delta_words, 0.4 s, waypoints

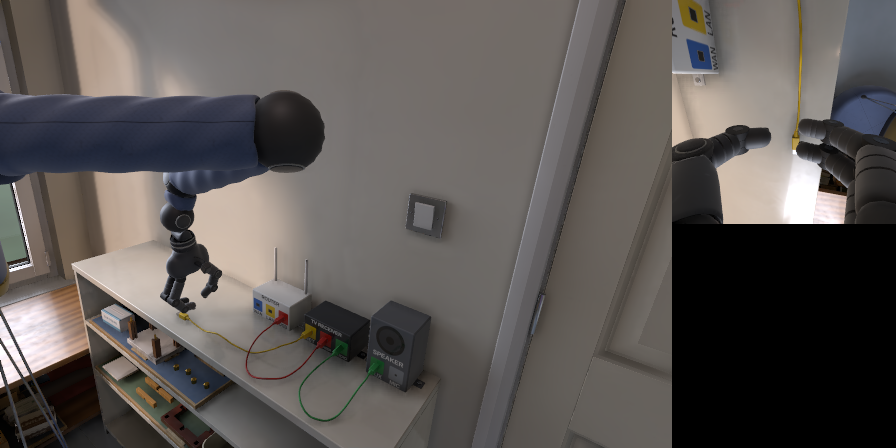R -347 578 919, 7 98 17, -61 17 -78, 30, tips 0 -27 159, 15 26 160, -15 26 160. Camera 652, 2 34 94, 100 -6 0

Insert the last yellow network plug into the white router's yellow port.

R left 37 down 42 away 12 tipnear 3 ccw 11 tipleft 1 open 1t500500500i500500500m500500500
